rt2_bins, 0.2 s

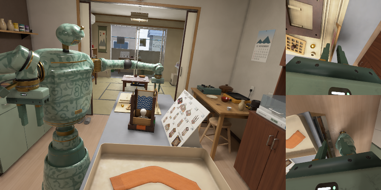R 419 -418 1120, 0 0 -100, -86 -51 0, 40. L 422 672 999, 2 0 -100, 87 49 2, 23. Base. Camera 978 -691 1405, -44 85 -30, 88 48 7

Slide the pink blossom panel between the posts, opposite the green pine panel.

0 128 128 128 128 128 128 162 128 128 128 128 128 128 255 128 128 128
